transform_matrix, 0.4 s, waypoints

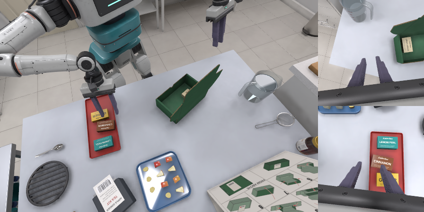R 399 -323 859, 32 -19 -93, -53 -85 -1, 58. L 529 280 987, 28 0 -96, 1 -100 0, 30. Base. Camera 800 -338 1496, -36 29 -88, 68 73 -4
right matrix: 0.786 -0.528 0.320 0.399 -0.492 -0.849 -0.193 -0.323 0.374 -0.006 -0.927 0.859; gripper: 0.058
left matrix: 0.960 0.014 0.281 0.529 0.013 -1.000 0.005 0.280 0.281 -0.001 -0.960 0.987; gripper: 0.030
base: 0.000 0.000 0.000

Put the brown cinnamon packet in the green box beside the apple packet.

right matrix: 0.755 -0.582 0.304 0.381 -0.539 -0.813 -0.219 -0.365 0.374 0.001 -0.927 0.856
left matrix: 0.959 0.014 0.281 0.529 0.013 -1.000 0.006 0.280 0.281 -0.002 -0.960 0.987
